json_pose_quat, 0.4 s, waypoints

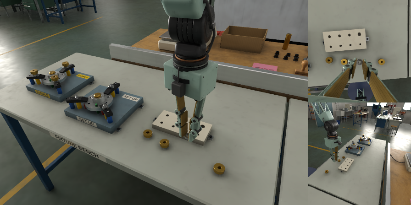R 769 -24 97, 1 -2 -100, -21 -98 2, 24. Base. Camera 287 -204 579, 69 43 -58, 50 -86 -5
{"arm": {"position": [0.769, -0.024, 0.097], "rotation": [0.009, 0.994, -0.107, 0.004], "gripper": 0.024}, "base": [0.000, 0.000, 0.000]}

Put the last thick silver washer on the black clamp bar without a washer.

{"arm": {"position": [0.766, 0.128, 0.121], "rotation": [0.002, 0.988, -0.157, -0.001], "gripper": 0.014}}
